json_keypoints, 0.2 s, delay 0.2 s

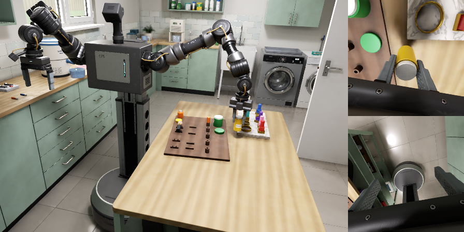R 585 -93 324, 0 0 -100, 0 -100 0, 110. L 138 736 102, 1 0 -100, 15 99 0, 39. Base. Camera 1441 753 665, -88 -25 -40, -29 96 3
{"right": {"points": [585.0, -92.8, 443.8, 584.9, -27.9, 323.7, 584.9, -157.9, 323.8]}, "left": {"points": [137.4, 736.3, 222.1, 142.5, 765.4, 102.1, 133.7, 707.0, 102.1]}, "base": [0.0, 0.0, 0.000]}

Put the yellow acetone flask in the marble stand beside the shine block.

{"right": {"points": [585.3, -93.0, 443.6, 585.3, -28.1, 323.6, 585.1, -158.1, 323.7]}, "left": {"points": [27.1, 764.6, 223.1, 29.1, 774.8, 103.1, 25.1, 754.0, 103.1]}, "base": [-0.1, 0.0, 0.000]}
